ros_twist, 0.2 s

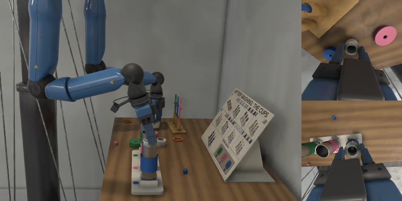R 403 -201 188, 29 9 -95, 31 -95 1, 50. L 334 365 50, 0 0 -100, -46 -89 0, 48. Base. Camera 558 -1164 586, -16 95 -27, 98 17 3

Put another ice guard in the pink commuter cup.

right_twist: {linear: {x: 0.000, y: 0.000, z: 0.000}, angular: {x: 0.00, y: 0.00, z: 0.00}}
right_gripper: {position: 0.039}
left_twist: {linear: {x: 0.002, y: 0.001, z: 0.090}, angular: {x: 0.00, y: 0.00, z: 0.00}}
left_gripper: {position: 0.039}
cmd_vel: {linear: {x: 0.000, y: 0.000}, angular: {z: 0.00}}
